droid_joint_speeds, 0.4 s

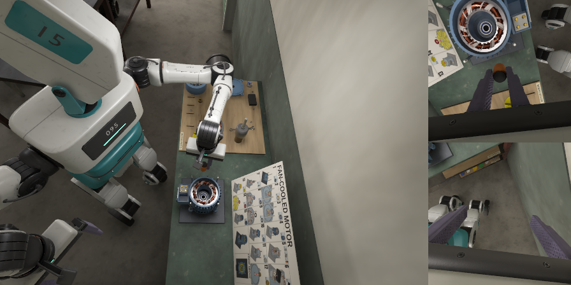R joints -4 122 35 116 -47 99 -139, 309 -315 357, 0 0 -100, 0 -100 0, 128. L joints 91 36 -78 108 95 -102 4, 417 131 193, 0 0 -100, -93 -36 0, 26. Torso joints 376. Base. Camera 556 -174 1019, -17 44 -88, 85 51 9

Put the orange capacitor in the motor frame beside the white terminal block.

[0.00, 0.00, 0.00, 0.00, 0.00, 0.00, 0.00, 0.00, 0.42, -0.48, -0.16, -0.34, 0.32, 0.05, -0.39, 0.84, 0.000, 0.000, 0.000, 0.000]
